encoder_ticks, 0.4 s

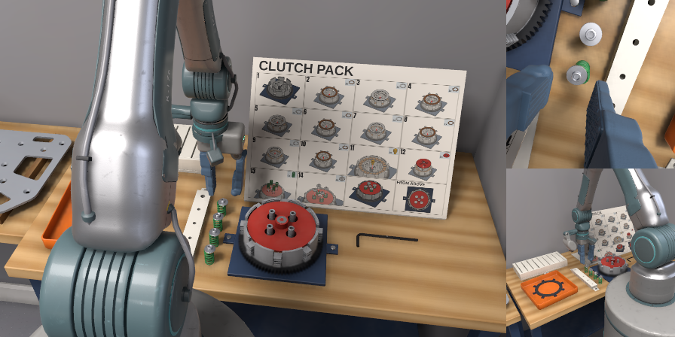R joints -18 32 123 -1 25 1, 453 134 71, -1 -1 -100, -30 96 0, 34. Torso joints 258. Camera -203 -259 754, 70 33 -64, 43 -90 0
1847,2416,3448,2042,2330,2059,34,258

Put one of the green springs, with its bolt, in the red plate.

1846,2424,3451,2047,2317,2055,34,258
